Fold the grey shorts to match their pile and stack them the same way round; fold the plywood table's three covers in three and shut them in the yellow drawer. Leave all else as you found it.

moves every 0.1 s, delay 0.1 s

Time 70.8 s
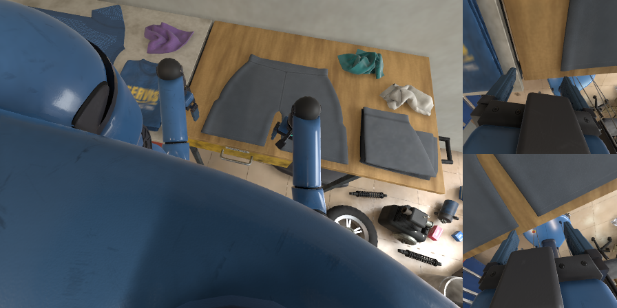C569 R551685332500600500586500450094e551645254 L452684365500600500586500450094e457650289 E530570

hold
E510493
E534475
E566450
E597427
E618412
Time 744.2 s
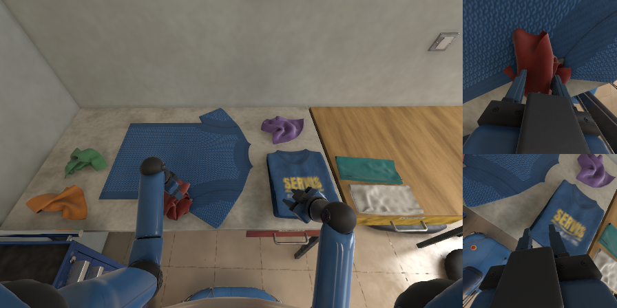C551 R549665335478576561569468565036e549653227 L439700355508599511581500442053e442652270 E500552

L501508501
L501507501501500500497
L500506500500500500508
L500505500
hold
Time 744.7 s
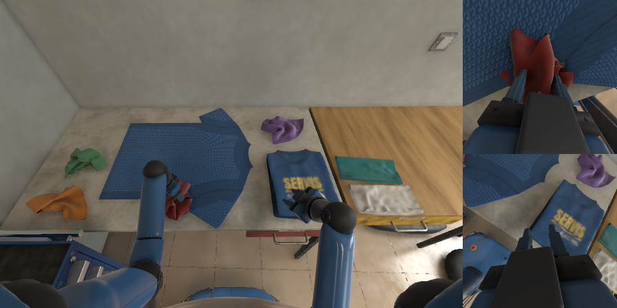C551 R549665335478576561569468565036e549653227 L439705355508599511581500442050e442652270 E500552

L500501500
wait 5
L500500500500500500490
L500500500500500500490
L500500500500500500490
hold
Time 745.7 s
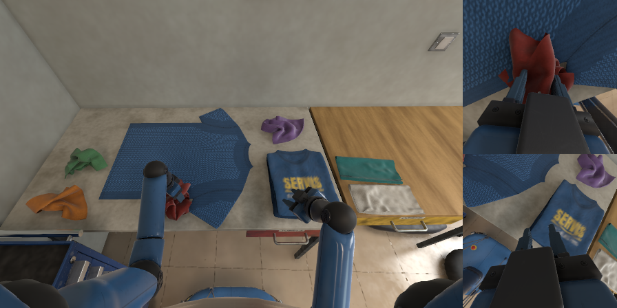C551 R549665335478576561569468565036e549653227 L439705355508599511581500442051e442652270 E500552

L500499500501500500490
hold
hold
hold
L500500500499500500490
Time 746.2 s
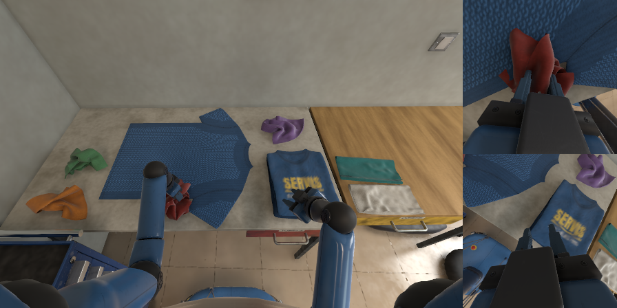C551 R549665335478576561569468565036e549653227 L439705356508599512581501442036e442652269 E500552

L500500500499500500490
L500500500500500500492
hold
hold
hold
hold
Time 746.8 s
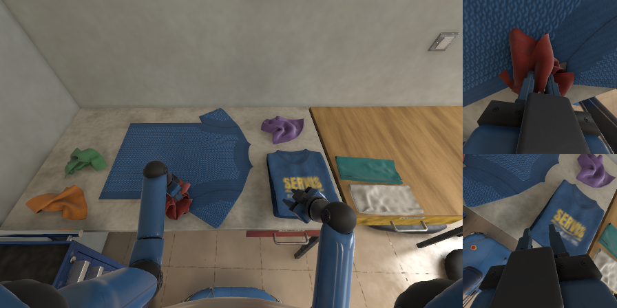C551 R549665335478576561569468565036e549653227 L439705356508599511581500442026e442652270 E500552

L500500500500500500503
L500500500500500500491
hold
hold
hold
hold
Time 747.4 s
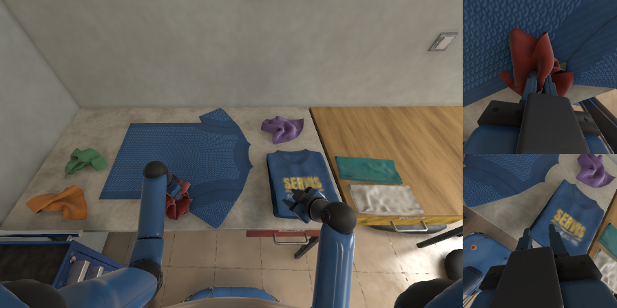C551 R549665335478576561569468565036e549653227 L439705356508599511581500442010e442652270 E500552

hold
L500500500500500500495
hold
hold
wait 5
L500497500501500499500
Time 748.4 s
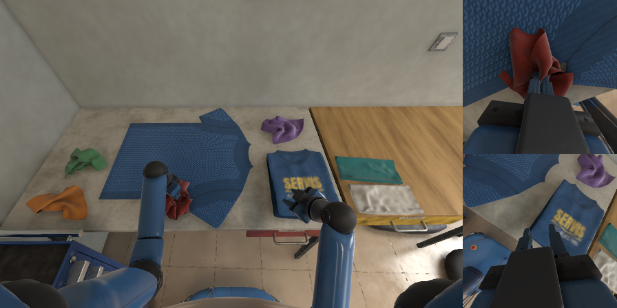C551 R549665335478576561569468565036e549653227 L439705356508599511581500442006e442652270 E500552

L501493500
L501489501502501498500
L501485502503501497500
L501480502504500497500
L502476503505500496500
